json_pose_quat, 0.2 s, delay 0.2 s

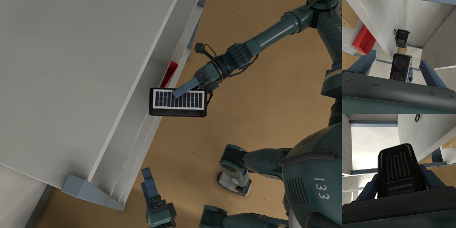R 465 -99 999, 58 79 -20, 5 -28 -96, 88. L 453 152 988, 63 -75 -18, 6 -18 98, 101. Camera 427 239 1805, 4 -33 -94, -93 -37 9
{"right": {"position": [0.465, -0.099, 0.999], "rotation": [0.577, -0.757, 0.164, -0.260], "gripper": 0.088}, "left": {"position": [0.453, 0.152, 0.988], "rotation": [0.593, 0.731, 0.238, 0.240], "gripper": 0.101}}

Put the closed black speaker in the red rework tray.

{"right": {"position": [0.429, -0.132, 1.001], "rotation": [0.495, -0.810, 0.095, -0.301], "gripper": 0.078}, "left": {"position": [0.452, 0.153, 0.986], "rotation": [0.592, 0.731, 0.239, 0.242]}}
